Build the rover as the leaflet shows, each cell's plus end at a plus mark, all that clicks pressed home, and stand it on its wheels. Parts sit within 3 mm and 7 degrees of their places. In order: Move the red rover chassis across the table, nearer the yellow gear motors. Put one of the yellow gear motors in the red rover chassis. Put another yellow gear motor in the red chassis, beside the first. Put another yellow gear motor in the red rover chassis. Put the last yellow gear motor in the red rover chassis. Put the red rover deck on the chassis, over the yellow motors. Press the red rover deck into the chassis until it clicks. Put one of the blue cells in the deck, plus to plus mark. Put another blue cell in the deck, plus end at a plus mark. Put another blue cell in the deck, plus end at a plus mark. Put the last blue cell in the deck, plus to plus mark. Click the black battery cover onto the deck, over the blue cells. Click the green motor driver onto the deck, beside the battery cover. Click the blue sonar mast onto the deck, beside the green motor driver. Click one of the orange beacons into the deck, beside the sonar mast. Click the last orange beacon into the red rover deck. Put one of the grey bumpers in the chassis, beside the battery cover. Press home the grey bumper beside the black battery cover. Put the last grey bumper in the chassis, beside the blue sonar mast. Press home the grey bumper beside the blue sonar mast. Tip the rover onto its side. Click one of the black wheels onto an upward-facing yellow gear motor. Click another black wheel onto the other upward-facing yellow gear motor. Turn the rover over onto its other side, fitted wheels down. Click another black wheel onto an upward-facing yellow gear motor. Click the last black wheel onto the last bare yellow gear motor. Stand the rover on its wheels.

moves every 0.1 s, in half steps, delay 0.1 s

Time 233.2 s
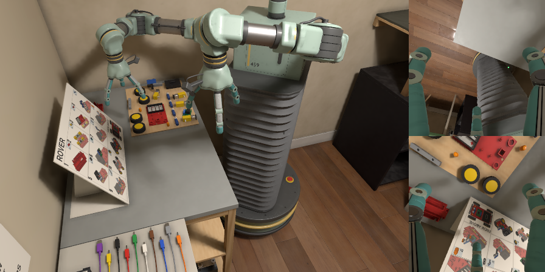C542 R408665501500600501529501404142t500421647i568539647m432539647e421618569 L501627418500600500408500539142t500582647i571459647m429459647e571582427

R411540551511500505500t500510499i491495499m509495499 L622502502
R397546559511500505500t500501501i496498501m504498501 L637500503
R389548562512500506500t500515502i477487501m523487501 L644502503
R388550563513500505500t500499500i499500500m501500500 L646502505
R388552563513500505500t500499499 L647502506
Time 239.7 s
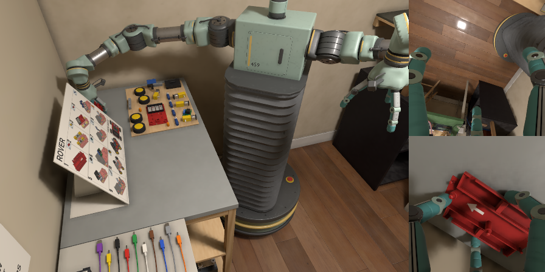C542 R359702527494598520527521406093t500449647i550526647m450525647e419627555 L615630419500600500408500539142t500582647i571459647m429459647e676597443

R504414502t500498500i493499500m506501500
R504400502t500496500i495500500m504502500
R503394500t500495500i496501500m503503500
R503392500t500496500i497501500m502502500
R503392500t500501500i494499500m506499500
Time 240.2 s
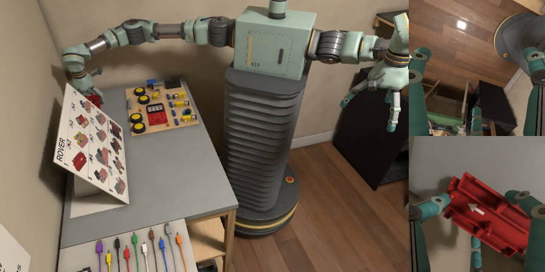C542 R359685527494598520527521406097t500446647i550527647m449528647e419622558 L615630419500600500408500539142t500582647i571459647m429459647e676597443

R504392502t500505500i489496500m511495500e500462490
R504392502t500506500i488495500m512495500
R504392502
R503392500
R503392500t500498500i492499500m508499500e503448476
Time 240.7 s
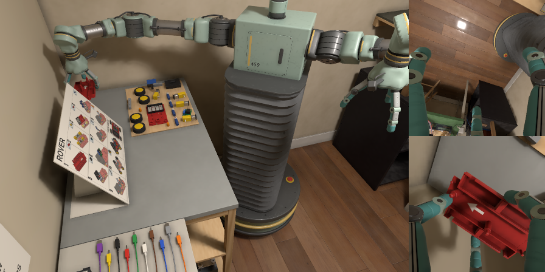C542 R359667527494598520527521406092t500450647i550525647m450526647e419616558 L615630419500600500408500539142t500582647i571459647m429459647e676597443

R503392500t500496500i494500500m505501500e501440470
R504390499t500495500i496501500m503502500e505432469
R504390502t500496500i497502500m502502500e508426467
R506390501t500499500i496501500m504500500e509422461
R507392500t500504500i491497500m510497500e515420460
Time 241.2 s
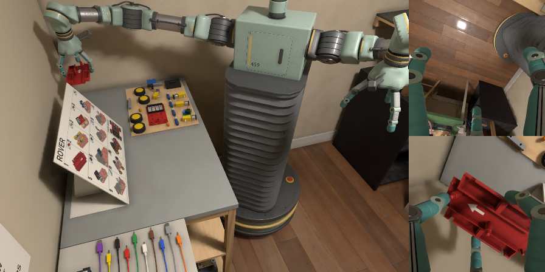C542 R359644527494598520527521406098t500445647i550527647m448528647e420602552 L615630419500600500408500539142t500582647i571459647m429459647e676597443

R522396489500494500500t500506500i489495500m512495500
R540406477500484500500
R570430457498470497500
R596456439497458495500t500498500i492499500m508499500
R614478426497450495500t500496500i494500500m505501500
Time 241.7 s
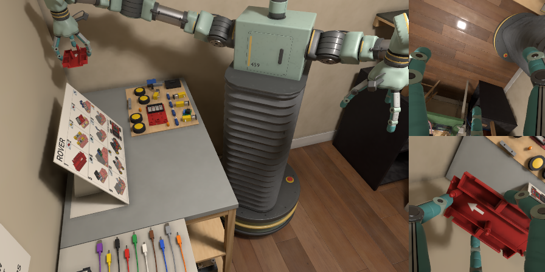C542 R365627522493598519536520409092t500450647i550525647m450525647e423591553 L615630419500600500408500539142t500582647i571459647m429459647e676597443

R624490419497446495500t500495500i496501500m503502500
R627496417497444495500t500495500i497502500m502502500
R629498416495444496500t500498500m504501500
R629498416495444496500m505500500e499498491
R629500416496444498500i496501500m506500500e499494481
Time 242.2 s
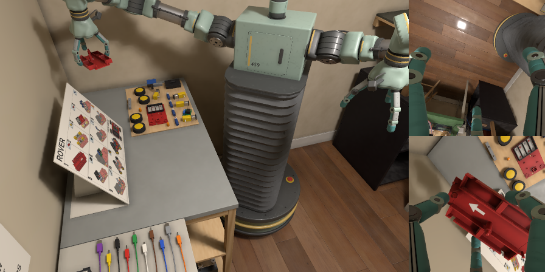C542 R388625506489599513567517427098t500445647i550527647m449528647e423592557 L615630419500600500408500539142t500582647i571459647m429459647e676597443

R629500416496444498500i495500500
R629500416496442498500m507499500
R628498414496442498500i494499500
R628498414497444500500i493499500m508499500
R628498414498444501500
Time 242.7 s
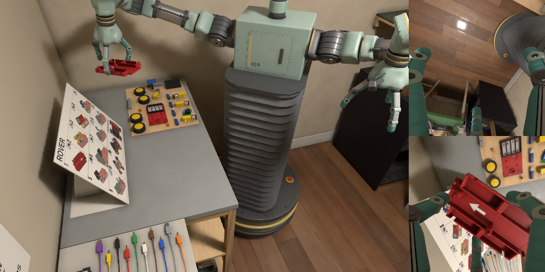C542 R410625490486599507587516454098t500445647i551528647m450528647e423591552 L615630419500600500408500539142t500582647i571459647m429459647e676597443

R628500414498444501500i492499500m509498500
R628500414498444501500
R628500414498444501500i491499499m510498499
R628500414500444503500
R626502415500444503500i490498499m510498499
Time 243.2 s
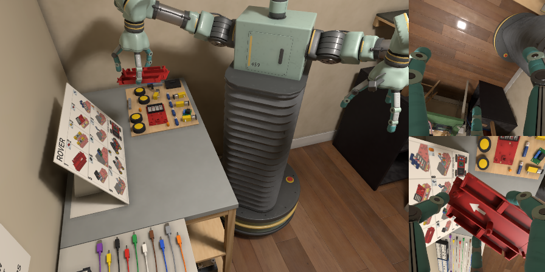C542 R437626471482598501598518493097t500445647i551528646m450528646e425585533 L615630419500600500408500539142t500582647i571459647m429459647e676597443

R621512419501442504500i489498500
R612528426501446504500i488498500m511497500
R584554445500460503500
R553580465i487498500
R526600484499490498500m512498500
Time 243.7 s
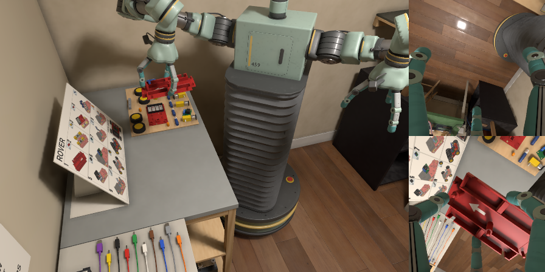C542 R458631456479598495594522527097t500445647i550528646m450528646e430586515 L615630419500600500408500539142t500582647i571459647m429459647e676597443

R509610496i486497500
R503614500m513498500
R501614504
R501614504i485497501m514497501
R501608504m515497501
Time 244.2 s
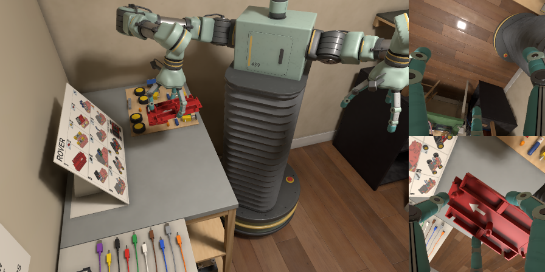C542 R460651454480598494593521529097t500445647i550528646m450528646e427597512 L615630419500600500408500539142t500582647i571459647m429459647e676597443

R502578503i485497500
R500544503m516497500
Ri484497499
R500502503m517497499
Ri483497499
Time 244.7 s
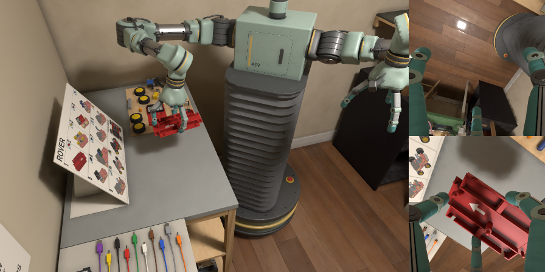C542 R460666454480598494593521529097t500445647i550528647m450528647e425606511 L615630419500600500408500539142t500582647i571459647m429459647e676597443

Rm518497499
hold
Ri482497498m519497498
hold
R497498502m519497498
Ri481496498m519497498
Rm520497498
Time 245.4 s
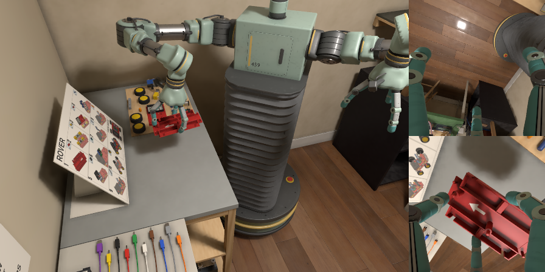C542 R460666454480598494593521529096t500445647i550528646m451527646e425606511 L615630419500600500408500539142t500582647i571459647m429459647e676597443

Ri480496498
hold
Ri479497498m521497498
hold
R500516503i478497498
R500550503m522497498
R501584504
R500604503i477497498m523497498
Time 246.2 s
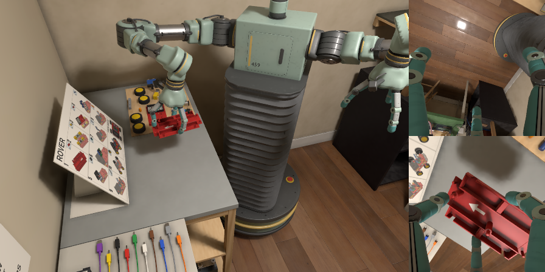C542 R460670454480598494593521529096t500445647i550528646m451527646e425610510 L615630419500600500408500539142t500582647i571459647m429459647e676597443

R500612503
R500614503
R501610504i476497498m524497498
R501600504e504556492
R502576503
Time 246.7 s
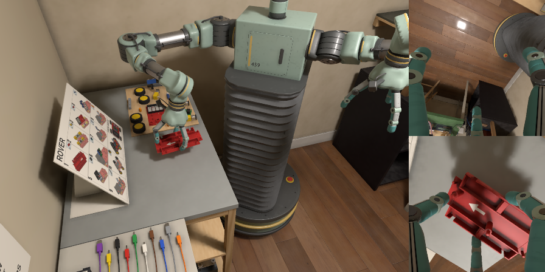C542 R459692455480598494593521529096t500445647i550528646m451527646e425623509 L615630419500600500408500539142t500582647i571459647m429459647e676597443

R501546502i475496498m525497498
R501520502
Ri474496498
Rm526497497
hold
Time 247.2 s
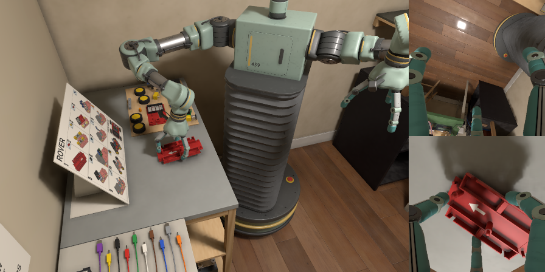C542 R460700455480598494593521529096t500445647i550528646m451528646e425626509 L615630419500600500408500539142t500582647i571459647m429459647e676597443

Ri473496497
R500500503498500501500m527496497
R501508502496500505500
R504512502494500509500i472496498
R508514504493498510500
R508510504493498507500i471496497m528496497
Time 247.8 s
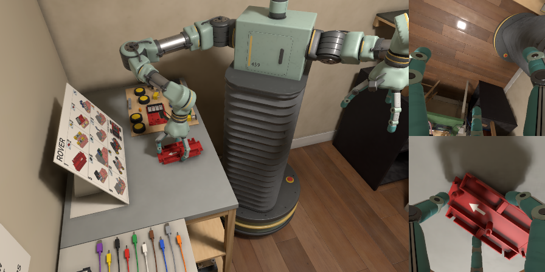C542 R460702455476597492592525529096t500445647i550528647m451528646e426627508 L615630419500600500408500539142t500582647i571459647m429459647e676597443

R506506505
R502502503497500502500
Ri470496496
Rm529495496
Ri470497496
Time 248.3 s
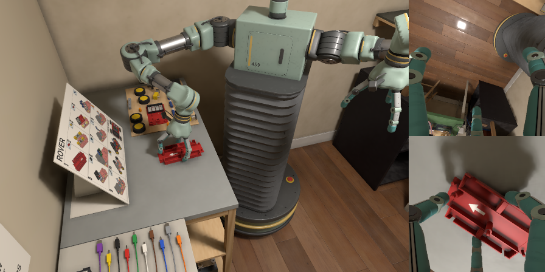C542 R461703455474596490592528529096t500445647i549527647m451528646e426628507 L615630419500600500408500539142t500582647i571459647m429459647e676597443

Rm530495496
Rt500495500i474500498m525498498
R498500501i475501498
R497500502t500494499i477503499m522500499
R496500501i478503499m521501499
R496500501t500495500i481505500m519502500
R496500501i483505500m518501500
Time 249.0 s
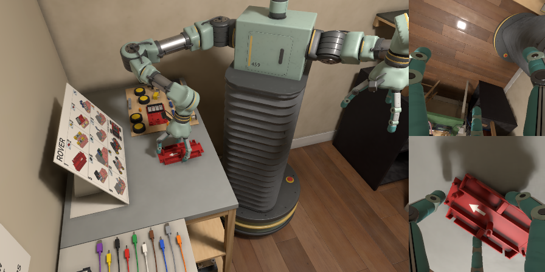C542 R460703455474596490592528529102t500438646i549529647m450531647e426627507 L615630419500600500408500539142t500582647i571459647m429459647e676597443

Ri484505500m516500500
R497500502498500501500i486505501m515499501
R497500502i487505501m514499501
Ri489505501m513499501
Ri490504500m512498500
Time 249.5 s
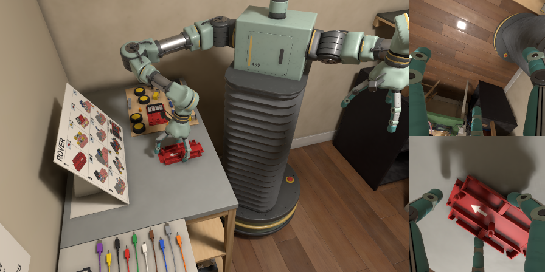C542 R460702454474596490591528529108t500435647i549532648m449534648e426627507 L615630419500600500408500539142t500582647i571459647m429459647e676597443

Ri492504500m511498500
Ri493504500m510498500
Ri494504500m509498500
Ri496504500m508498500
Ri497504500m507498500
Ri498504500m506498500
Ri499503500m505497500
Ri500503500m503497500
Ri501503500m502497500
Ri502503500m501498500
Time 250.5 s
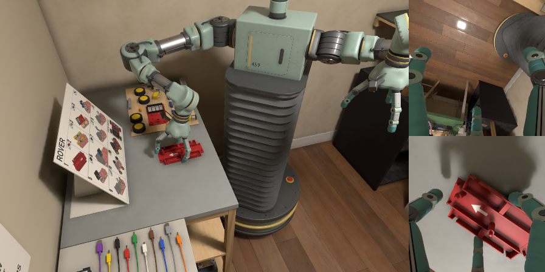C542 R460702454474596490591528529108t500435647i551533647m449532647e426627507 L615630419500600500408500539142t500582647i571459647m429459647e676597443

Ri503503500m500498500
Ri505503499m500499499
Rt500498500i507504499m498500499
Ri508504499m497501500
R498500504t500499500i508503499m495502500
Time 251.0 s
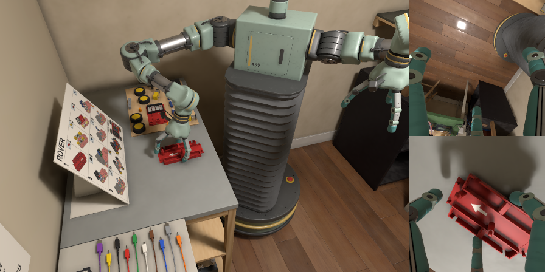C542 R460702454474596490591528529112t500433647i554534647m447531647e426627507 L615630419500600500408500539142t500582647i571459647m429459647e676597443

Ri508503499m496502500
hold
Ri504501500
Ri503500500
Ri502500500
Ri501500500
Ri500499500
hold
Ri499499500
Ri499498500
Ri498498500
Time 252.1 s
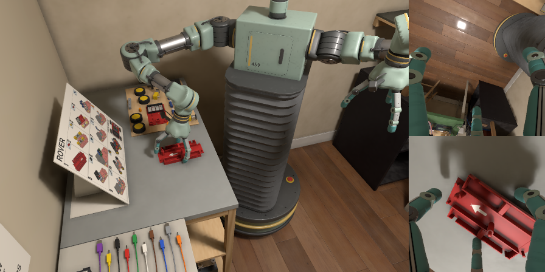C542 R459702455474596490592528529118t500433647i560534646m443533647e426627507 L615630419500600500408500539142t500582647i571459647m429459647e676597443

hold
R498490501
R500474503i498499501
R500452503
R502434503
R504422512
R506418523
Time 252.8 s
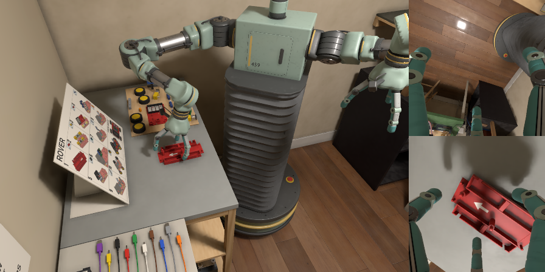C542 R459697455474596489591528529117t500433647i558533647m443533647e425624508 L615630419500600500408500539142t500582647i571459647m429459647e676597443

R508424536
R511436544
R509452540
hold
R502486513
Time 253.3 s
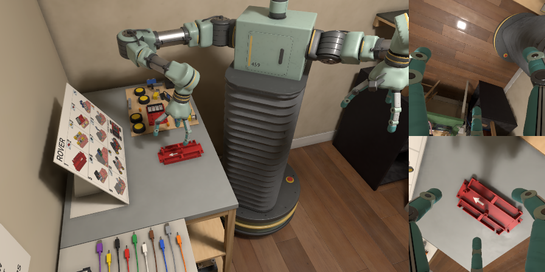C542 R461683461474596489591528529117t500433647i558533647m443533647e423616513 L615630419500600500408500539142t500582647i571459647m429459647e676597443

hold
hold
hold
B501503495
B503507485
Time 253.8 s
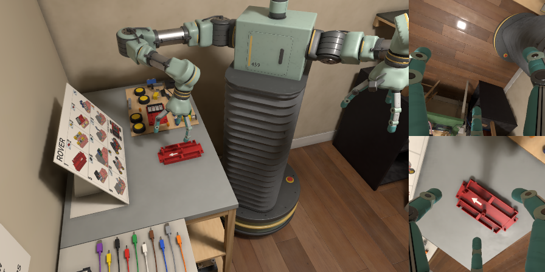C542 R461682462474596489592528529117t500433647i558533647m443533647e424615513 L615630419500600500408500540142t500582647i571459647m429459647e676597443

B506513474
B508518464
B510523454
B512527445
B515531437
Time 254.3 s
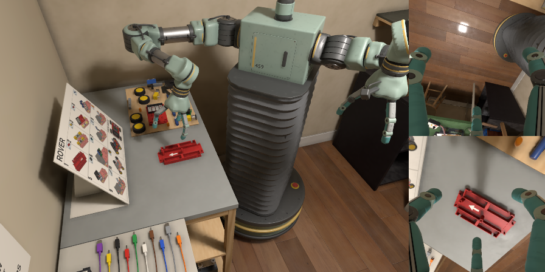C542 R460682468473596493594528517117t500433647i558533647m443533647e428615521 L607630406500600500414500551142t500582647i571459647m429459647e671597426

B517534430
B518537424
B518539421
B519540419
B520540418
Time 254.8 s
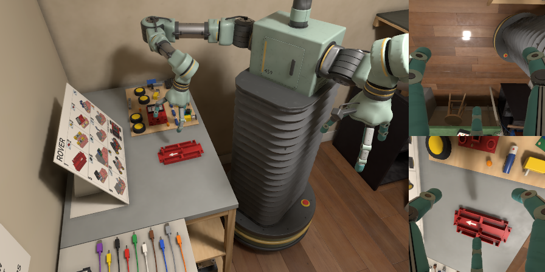C542 R459682482472596501595528489117t500433647i558533647m443533647e446615544 L582630380500600500432500574142t500582647i571459647m429459647e647597377

B520539418
B519538421
B518537425
B516535429
B515531436
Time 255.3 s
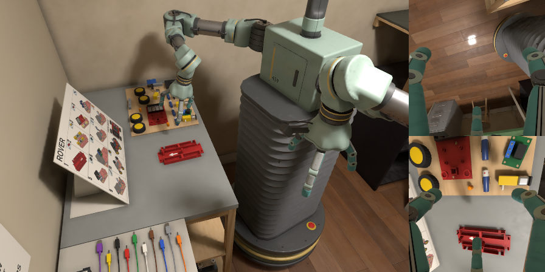C542 R463682496473596509588528462117t500433647i558533647m443533647e467615559 L551631363500600500456500590142t500582647i571459647m429459647e613597342

B513527444
R501498504 B511523453
B508519462
B506513473
B503508484
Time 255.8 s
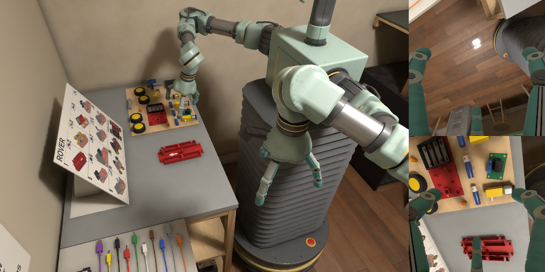C542 R466682503475596513581528449117t500433647i558533647m443533647e480615565 L533631358500600500470500596142t500582647i571459647m429459647e593597328

hold
hold
hold
hold
hold
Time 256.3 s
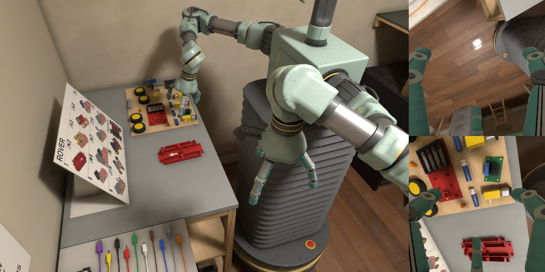C542 R467682504475596513580528448117t500433647i558533647m443533647e482615565 L532630358500600500472500596142t500582647i571459647m429459647e589597326

hold
hold
hold
R506506505489524495500t500501500i499500500m501499500
R511514509481548491500t500510500i492496500m508495500
R515522511474570484500t500511500i490495500m510494500
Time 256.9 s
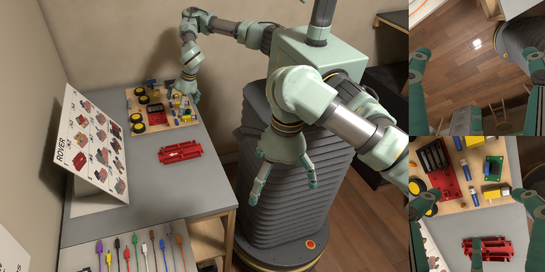C542 R467682504477596513578526443115t500434647i557533647m444533647e483617567 L531630357500600500472500596142t500582647i571459647m429459647e589597326

R516524513473580482500t500510500i490495500m510494500
R518526514475586479500i490494500m510494500
R518528514477584477500t500504500i490494500m510494500
R515534511482572481500t500505500i490494500m510494500
R511538509487552485500t500507500i490494500m510494500
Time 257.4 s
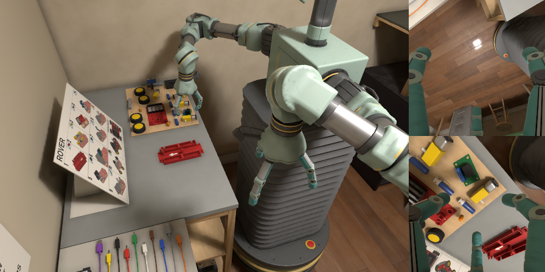C542 R471688506494600504538506408082t500447647i541524647m460523647e487627573 L531630358500600500472500596142t500582647i571459647m429459647e589597326

R509530506493532490500t500508500i489494500m511494500
R505518504t500511500i489494500m511494500
Rt500512500i491494500m505498500
Rt500512500i495497500m505497500
Rt500506499i498499499m502499499
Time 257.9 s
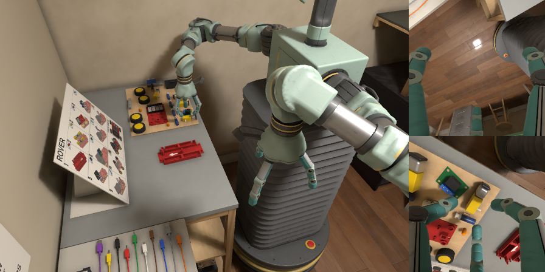C542 R472693506500600500520500402052t500461647i527516647m473516647e489630574 L531630358500600500472500596142t500582647i571459647m429459647e589597326

Rt500510497i485492495m516491495
Rt500505500i499499500m501499500
Rt500509498i490494496m510494496
R503500500t500500501i506503502m494503502
R502518499
